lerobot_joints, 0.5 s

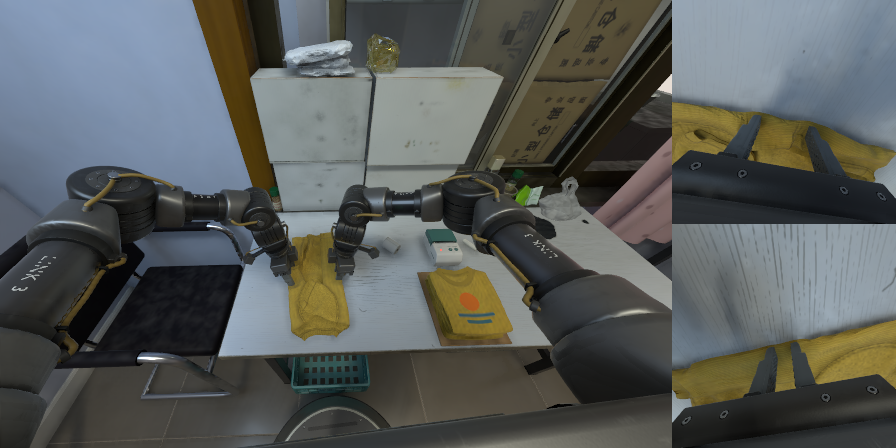R joints 80 11 -103 83 -66 -6 70, 526 -54 17, 1 14 -99, -100 -2 -2, 20. L joints 88 14 -117 85 -54 3 74, 540 101 17, -1 -14 -99, 100 3 -1, 61. Torso joints 701. Base. Camera 130 -8 649, 70 -7 -71, -9 -100 0
{"right_j1.pos": 80.5, "right_j2.pos": 10.8, "right_j3.pos": -103.3, "right_j4.pos": 83.2, "right_j5.pos": -66.1, "right_j6.pos": -5.7, "right_j7.pos": 70.1, "right_grip.pos": 18, "left_j1.pos": 88.0, "left_j2.pos": 13.8, "left_j3.pos": -117.5, "left_j4.pos": 84.9, "left_j5.pos": -54.4, "left_j6.pos": 3.3, "left_j7.pos": 73.5, "left_grip.pos": 55, "t1.pos": 701.4, "forward.pos": 0.0, "left.pos": 0.0, "turn_left.pos": 0.0}

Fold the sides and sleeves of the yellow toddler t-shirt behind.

{"right_j1.pos": 82.4, "right_j2.pos": 11.4, "right_j3.pos": -101.9, "right_j4.pos": 85.5, "right_j5.pos": -68.1, "right_j6.pos": -4.9, "right_j7.pos": 71.9, "right_grip.pos": 18, "left_j1.pos": 90.1, "left_j2.pos": 14.6, "left_j3.pos": -116.2, "left_j4.pos": 87.3, "left_j5.pos": -56.2, "left_j6.pos": 4.0, "left_j7.pos": 74.9, "left_grip.pos": 56, "t1.pos": 701.4, "forward.pos": 0.0, "left.pos": 0.0, "turn_left.pos": 0.0}
